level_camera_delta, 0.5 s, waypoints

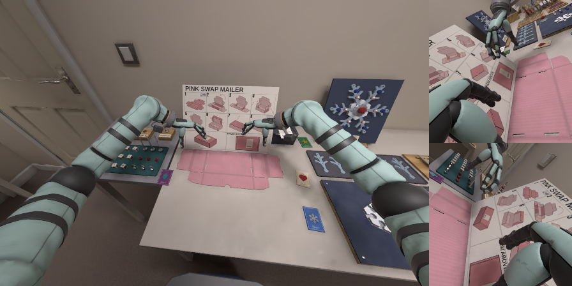R 153 405 429, -19 98 6, -81 -20 56, 81, tips 13 -10 103, 18 86 105, 4 90 105. L -93 406 417, 22 95 -21, -89 11 -44, 81, tips 12 10 103, 18 -88 105, 3 -89 105. Base. Camera 534, -1 71 71, 100 2 0

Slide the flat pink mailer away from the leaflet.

R459536497531448471500t500500500i500504498m500500500 L530536475528552516500t500500500i500498499m500500500 B500500500
